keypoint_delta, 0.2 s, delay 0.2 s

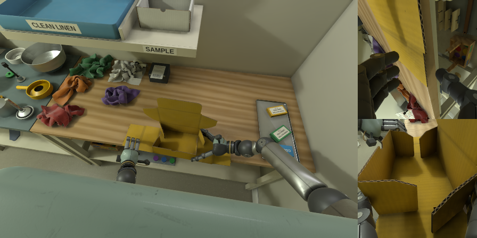R 88 768 314, -93 31 21, 22 -1 98, 126, tips 0 -79 144, 23 84 142, 0 81 143, -23 81 144. L -248 798 317, -19 55 81, -36 73 -58, 53, tips 0 37 145, 23 -35 146, 0 -34 147, -23 -34 147. Base. Head 8 59. Camera 814, 0 86 52, 100 0 0

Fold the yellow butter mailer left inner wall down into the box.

R499502496501500500501500500t500518507i500488506m500488505r500489505 L485462514535519492507505501t500500500m500500500r500500500 B500500500
